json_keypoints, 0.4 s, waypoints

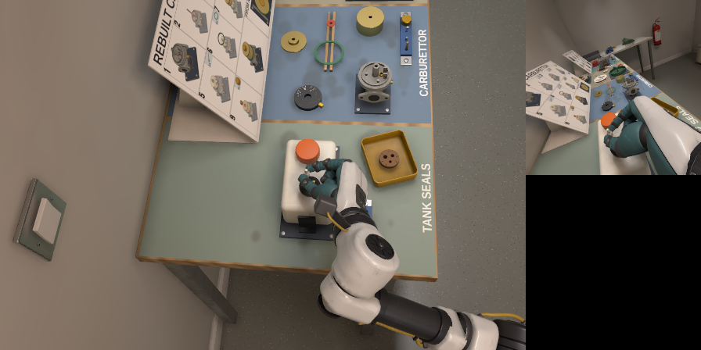R 646 -482 982, 75 -34 -56, -41 -91 1, 0, tips 16 35 124, 16 57 126, 6 44 67, -10 41 60, -21 40 54. Base. Camera 546 -106 1815, 19 -39 -90, -97 -21 -12
{"arm": {"points": [555.6, -441.2, 1048.8, 650.1, -473.0, 981.4, 642.0, -491.3, 981.6], "thumb": [15.6, 35.3, 124.5], "index": [15.9, 56.5, 126.1], "middle": [6.3, 44.0, 67.3], "ring": [-9.6, 41.2, 60.1], "little": [-21.2, 40.2, 54.0]}, "base": [0.0, 0.0, 0.000]}

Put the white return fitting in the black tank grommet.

{"arm": {"points": [558.0, -439.4, 1044.4, 649.8, -473.5, 974.4, 641.7, -491.8, 975.6], "thumb": [16.0, 39.5, 123.1], "index": [16.2, 52.0, 124.8], "middle": [6.3, 44.0, 67.5], "ring": [-9.7, 41.1, 60.4], "little": [-21.0, 40.2, 54.0]}, "base": [0.1, -0.2, 0.000]}
